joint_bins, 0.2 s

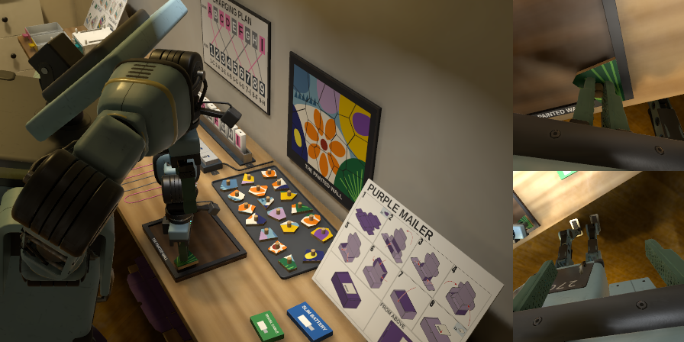R joints 3 136 58 123 147 -91 63, 256 -202 1294, 0 0 -100, 0 -100 0, 110. L joints 78 41 -98 134 56 -87 82, 266 142 850, 1 1 -100, -24 -97 -2, 11. Torso joints 483. Base. Camera 188 -1056 1873, 19 82 -54, 97 -22 0

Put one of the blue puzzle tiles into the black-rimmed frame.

128 128 128 128 128 128 128 255 127 129 128 127 128 130 127 17 128 128 128 128
